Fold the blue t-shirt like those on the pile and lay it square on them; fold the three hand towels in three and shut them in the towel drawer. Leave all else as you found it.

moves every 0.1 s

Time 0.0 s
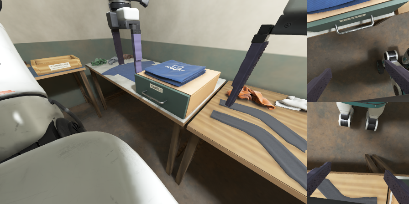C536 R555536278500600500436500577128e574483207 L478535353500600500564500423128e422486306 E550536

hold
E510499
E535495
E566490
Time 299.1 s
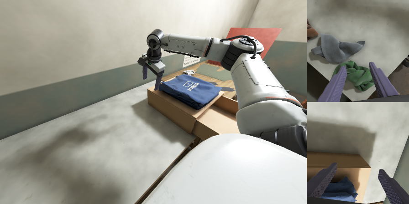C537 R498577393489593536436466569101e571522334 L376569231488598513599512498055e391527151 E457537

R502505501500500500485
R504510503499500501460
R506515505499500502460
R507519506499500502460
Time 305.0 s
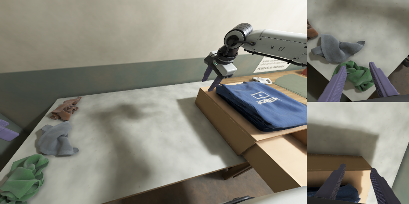C541 R590578365511593536484466593060e621521277 L400568299497599517582512444055e368525225 E490541

E635515
E615512
E585509
E551505
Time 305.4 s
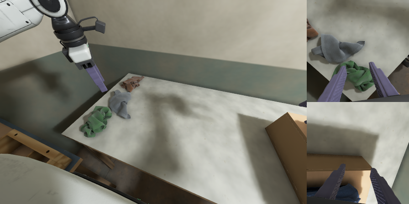C544 R649576301527593525534466588060e631520209 L452566341506599516542512410055e387524294 E521544

hold
hold
hold
hold
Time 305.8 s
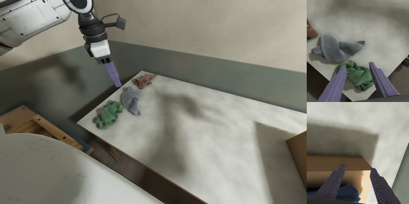C545 R655576289529593523541466585060e629520198 L462566345507599516534512407055e393524303 E526545

hold
hold
R491499498499500501500 L495504500499498500500
R480498495499500502500 L490508501498495501500
R469496491499500504500 L485513501497493501500
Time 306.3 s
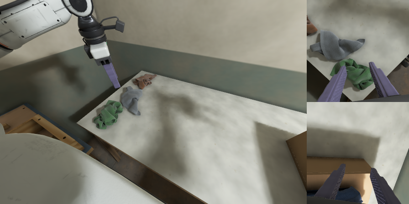C545 R649576287527594522542468585060e629519198 L459568345506599514539510408055e392524303 E526545

R461496488498500506500 L481516502496491501503
R457496488498500506500 L479518502496490501500
R457496489498500506500 L479519502496489501500
R457495488497499506500e498492498 L479518502496490501500
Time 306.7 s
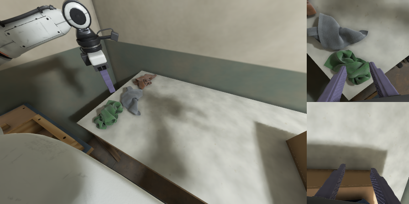C545 R630574282519596520544474586060e629519195 L450577346503600508553505415058e389528300 E526545

R457495488497499506500 L479517502496490501504
R457496488497500507500 L479518502496490501500
R459497488497500507500 L480518502495490501500
R466496491498499505500 L484514501496492501500
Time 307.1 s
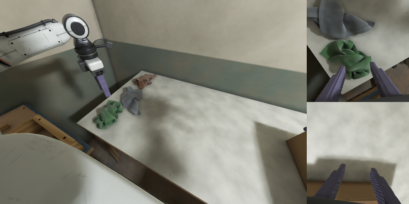C545 R612572277511598516546481587060e628516195 L441584347501600501565500424059e386532297 E526545

R476497493499500504500 L488509500498495501500
R488499497 L494504500499497501500
R496500499
hold
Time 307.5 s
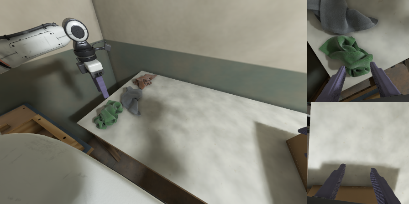C545 R607571275508598516546482587060e628516195 L439586347500600500568500426059e385533296 E526545

hold
L496503508500501500500
L491506518500502500495
L487511526500504500500
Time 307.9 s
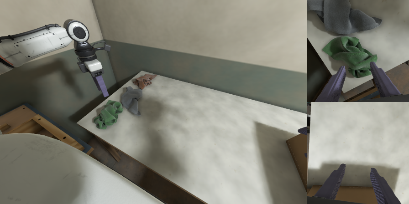C545 R607571275508598516546482587060e628516195 L436588352500600499566500425059e386532297 E526545

L484514531501505500491
L483517533501504500500
L484519532501504500487e509497509
L486521529501505500500
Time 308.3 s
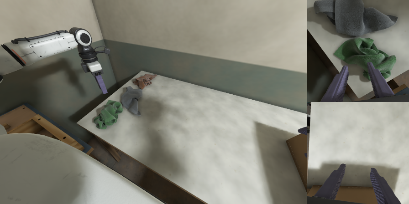C545 R607571275508598516546482587060e628516195 L430595365500600499561499421046e390532302 E526545

L487522527501505500500
L488524523501504499500
L489525521502503498500
L490528520504501497500
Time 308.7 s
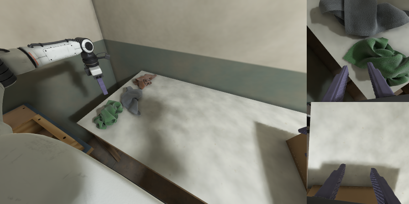C545 R607571275508598516546482587060e628516195 L424607376503600500556499417046e394533306 E526545

L490531519505500496497
L492534516504500495500
L493535514504500495500
L494529511504500496500
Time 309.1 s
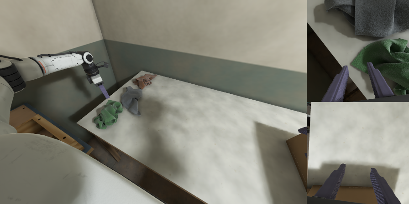C545 R607571275508598516546482587060e628516195 L420622383510599506556499417043e396538308 E526545

L496521506503500497500
L499511503
hold
L500500500
hold
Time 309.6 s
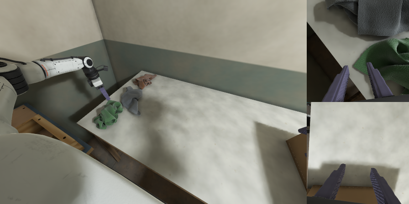C545 R607571275508598516546482587060e628516195 L419626384511599508556500417043e396541308 E526545

hold
hold
L500503500499500502500
L500507501498500504500
L500511501496500506500
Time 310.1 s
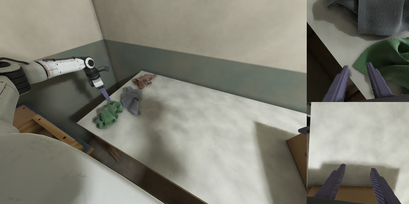C545 R607571275508598516546482587060e628516195 L419628384509599506556500417043e398541309 E526545

L499514500495500507500
L500515500496500506500e518502512
L499515500498500504500
L500512501
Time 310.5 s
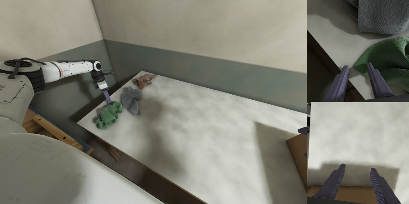C545 R607571275508598516546482587060e628516195 L419634384500600500556500417043e405543314 E526545

L500509500
L500504500500500500500
hold
hold
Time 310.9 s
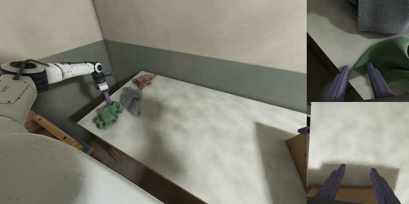C545 R607571275508598516546482587060e628516195 L419636385500600500556500417043e406544315 E526545

L501504499500500500495
L502504498500500500488
L502504497
L502504497500500500482
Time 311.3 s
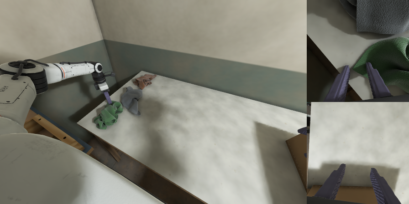C545 R607571275508598516546482587060e628516195 L420636384500600500556499417029e406544315 E526545

L502504497
R500500501 L500504498501500501492
L501504497
L500504497500500500494
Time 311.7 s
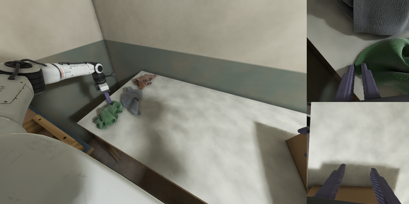C545 R607571276508598516546482587060e628516195 L421636383500600501556501417017e404543314 E526545

L501504496
L501504497500500500496
L501504496
L501504496
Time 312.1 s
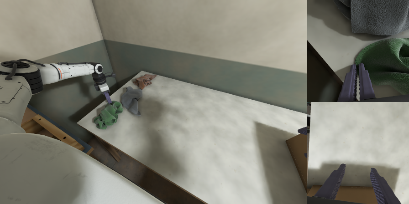C545 R607571275508598516546482587060e628516195 L421636382500600501556500417007e403543313 E526545

L501504496
L501504496499500500495
L501504496
hold
hold
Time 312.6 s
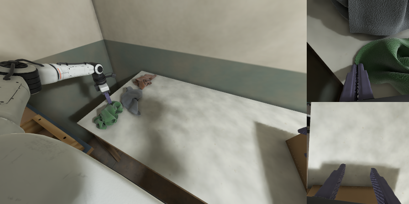C545 R607571275508598516546482587060e628516195 L422636381500600501556500417003e402543313 E526545

L500496496
L500486493499501500500
L501474491500503500500
L501464489500504500500
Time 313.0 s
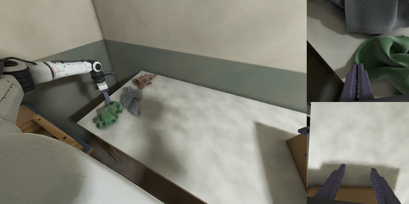C545 R607571275508598516546482587060e628516195 L422629378500600500554500416003e399540310 E526545

L502462489500503500500
L503463489499503500500
L503463489499503500500e492488492
L505463490499503500500
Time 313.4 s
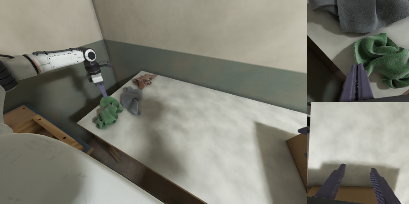C545 R607571275508598516546482587060e628516195 L423615374500600501550501413003e393535305 E526545

L506463490499503500500
L506464490500504500500
L507464491503505500500
L508464491506506501500
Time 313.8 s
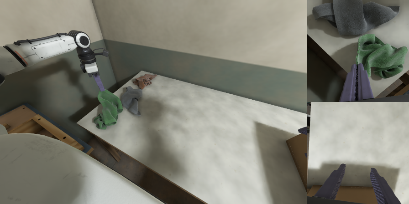C545 R607571275508598516546482587060e628516195 L426596369500600503544503410003e390532301 E526545

L509464490508507501500
L510463490509508500500
L511463491509507500500
L512464490508507500500
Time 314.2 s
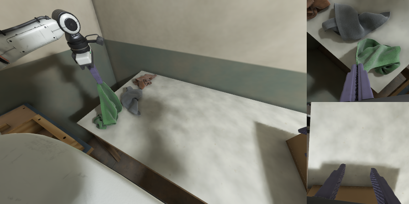C545 R607571275508598516546482587060e628516195 L430579365501599517534516407003e385532296 E526545

L512465490508507501500
L513465490508507501500
L515465490508507500500
L516465490508507500500
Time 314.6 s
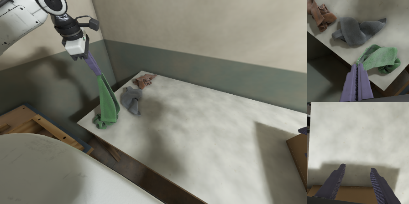C545 R607571275508598516546482587060e628516195 L436563360502595530524528407003e384530295 E526545

L516467490509507501500e500490498
L516468491509507500500e501490499
L517468491508507499500
L519469491507507499500
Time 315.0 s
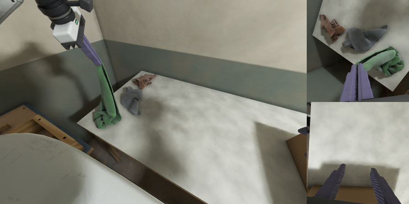C545 R607571275508598516546482587060e628516195 L443549356506591542515541410003e385527295 E526545

L522469493507507499500
L524469494507507499500
L526470496507507499500
L527470497507507499500
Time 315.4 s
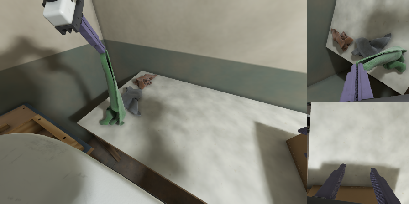C545 R607571275508598516546482587060e628516195 L454535353512585551506550414003e389521298 E526545

L529470498507507498500
L531470498507507498500e513481506
L532470499508507498500e514480505
L533472499508507499500
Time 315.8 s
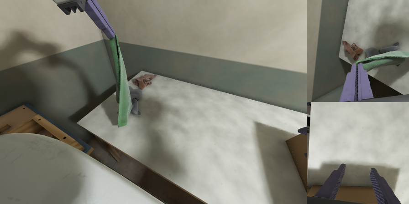C545 R607571275508598516546482587060e628516195 L468522352520579558498559420003e395513301 E526545

L534473499508507498500
L534474499507507498500
L534475499507507498500
L535477499508507498500
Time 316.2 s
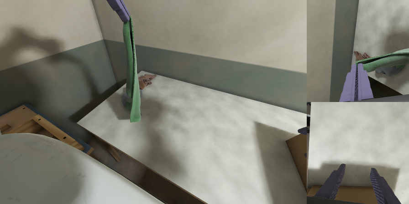C545 R607571275508598516546482587060e628516195 L483510352528572564491568427003e403505304 E526545

L535479498508507499500e516485502
L534480497507507499500
L534481495507505499500
L534483495507504500500
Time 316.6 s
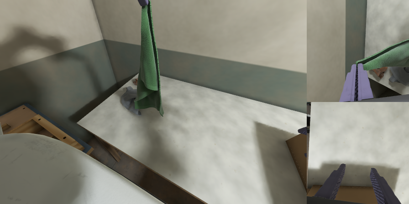C545 R607571275508598516546482587060e628516195 L498501350535565568486575436003e412498305 E526545

L534484494506503500500
L535484494505503500500
L536485494506503501500
L537486493506503501500e527484497
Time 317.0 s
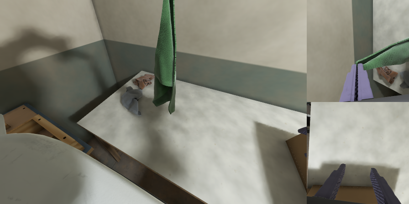C545 R607571275508598516546482587060e628516195 L514494348537559572482580443003e424492306 E526545

L537487492506503501500e527484495
L537488492506503501500e528487495
L538489492506503500500
L536490492506502500500
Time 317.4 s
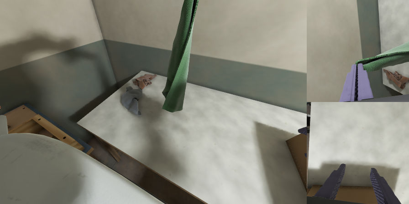C545 R607571275508598516546482587060e628516195 L531488344539554575478584451003e438485304 E526545

L530493493505502501500
L522495495
L511498498502501500500
hold
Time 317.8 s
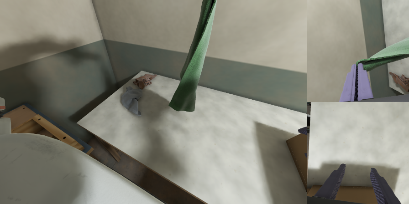C545 R607571275508598516546482587060e628516195 L541486342540551577477586455003e446483302 E526545

hold
hold
hold
hold
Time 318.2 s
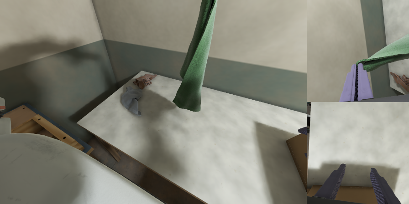C545 R607571275508598516546482587060e628516195 L540486342540550577477587456003e446483302 E526545

hold
E498499
E483490
E457472
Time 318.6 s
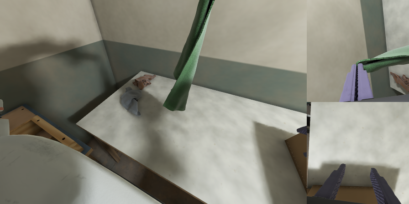C544 R606571277508598516545482588060e629516197 L538487342539550577477586455003e445483301 E525544

E433456
E426451
E442461
hold
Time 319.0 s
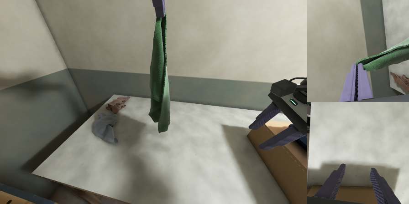C533 R588576303503598517518482597060e631521232 L504491347515550585491587451003e426488281 E509533

hold
hold
hold
hold
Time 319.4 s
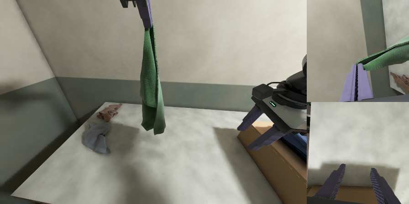C531 R584577307502598517514482597060e631522239 L498492346511550586493587450003e423489277 E506531

hold
hold
hold
hold
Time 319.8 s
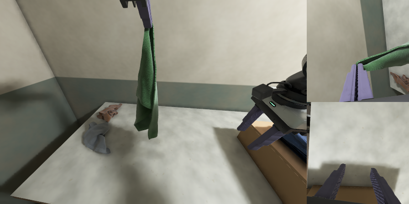C531 R584577307502598517514482597060e631522239 L498492346511550586493587450003e423489277 E506531

hold
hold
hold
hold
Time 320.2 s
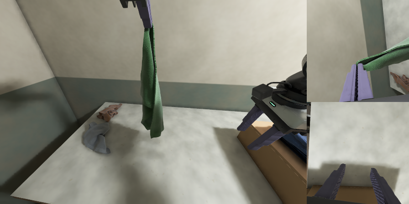C531 R584577307502598517514482597060e631522239 L498492346511550586493587450003e423489277 E506531

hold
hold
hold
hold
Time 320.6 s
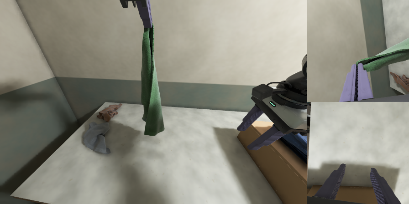C531 R584577307502598517514482597060e631522239 L498492346511550586493587450003e423489277 E506531

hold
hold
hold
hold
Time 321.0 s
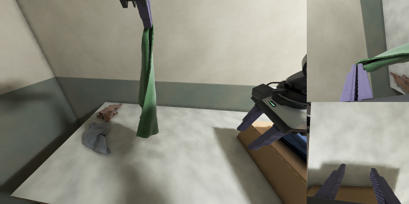C531 R584577307502598517514482597060e631522239 L498492346511550586493587450003e423489277 E506531

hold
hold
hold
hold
